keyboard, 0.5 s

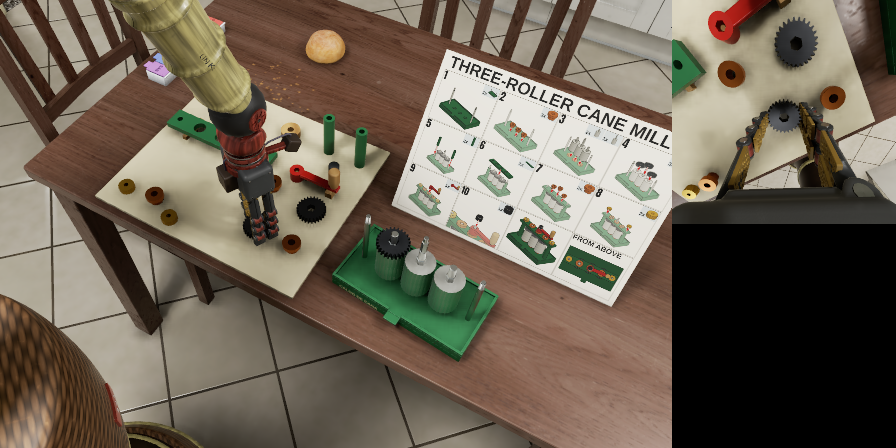R -130 868 615, 0 100 0, 53 0 -85, 49. Camera 898, 1 82 57, 100 -1 0

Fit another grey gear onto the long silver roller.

> d24 r74 s11 e8 x6
